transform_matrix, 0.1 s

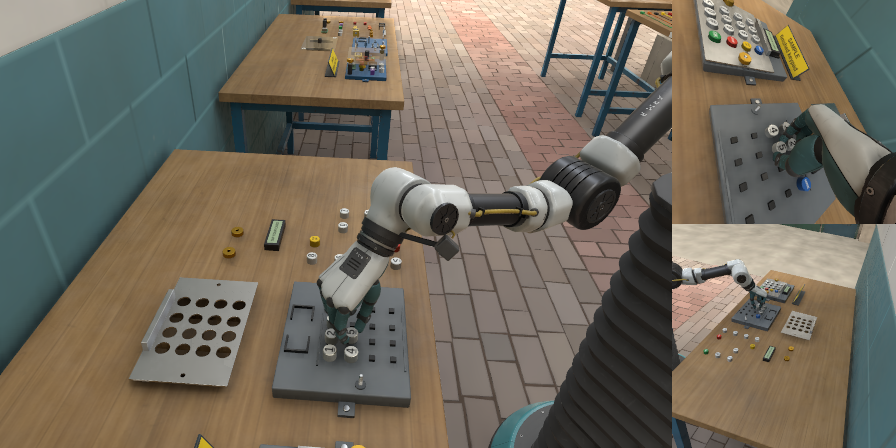R 659 -197 49, 0 0 -100, 96 29 0, 7, tips 15 31 124, 15 62 126, 7 45 63, -10 43 56, -22 42 51. Base. Camera 914 244 608, -37 -73 -58, -90 44 2
matrix: -0.289 0.957 -0.003 0.659 0.957 0.289 0.003 -0.197 0.003 -0.002 -1.000 0.049; gripper: 0.007; thumb: 0.015 0.031 0.124; index: 0.015 0.062 0.126; middle: 0.007 0.045 0.063; ring: -0.010 0.043 0.056; little: -0.022 0.042 0.051
base: 0.000 0.000 0.000

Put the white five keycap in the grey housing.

matrix: -0.289 0.957 -0.002 0.658 0.957 0.289 0.003 -0.197 0.003 -0.001 -1.000 0.044; gripper: 0.000; thumb: 0.016 0.042 0.121; index: 0.017 0.051 0.122; little: -0.021 0.042 0.050
